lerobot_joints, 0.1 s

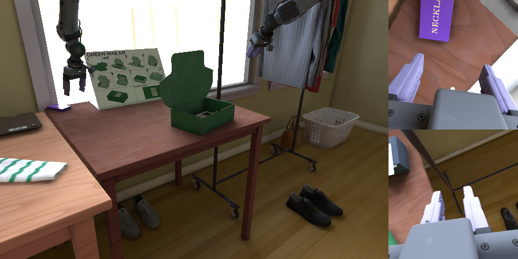R joints -34 66 -76 136 74 -25 23, 133 -279 262, 64 0 -76, 0 -100 0, 30. L joints 9 61 -43 70 -37 -22 113, 369 578 95, 18 15 -97, 65 -76 0, 82. Torso joints 725. Base. Camera -1020 576 429, 84 -39 -39, -41 -91 1
{"right_j1.pos": -34.3, "right_j2.pos": 66.1, "right_j3.pos": -75.7, "right_j4.pos": 135.8, "right_j5.pos": 73.9, "right_j6.pos": -24.7, "right_j7.pos": 22.9, "right_grip.pos": 32, "left_j1.pos": 9.0, "left_j2.pos": 61.4, "left_j3.pos": -43.0, "left_j4.pos": 69.7, "left_j5.pos": -37.1, "left_j6.pos": -22.0, "left_j7.pos": 113.1, "left_grip.pos": 87, "t1.pos": 725.1, "forward.pos": 0.0, "left.pos": 0.0, "turn_left.pos": 0.0}

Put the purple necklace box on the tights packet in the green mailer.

{"right_j1.pos": -34.0, "right_j2.pos": 66.0, "right_j3.pos": -75.5, "right_j4.pos": 135.9, "right_j5.pos": 73.7, "right_j6.pos": -24.9, "right_j7.pos": 22.9, "right_grip.pos": 32, "left_j1.pos": 9.3, "left_j2.pos": 61.3, "left_j3.pos": -42.9, "left_j4.pos": 69.5, "left_j5.pos": -37.3, "left_j6.pos": -22.0, "left_j7.pos": 113.0, "left_grip.pos": 87, "t1.pos": 725.1, "forward.pos": 5.4, "left.pos": 1.2, "turn_left.pos": 0.0}
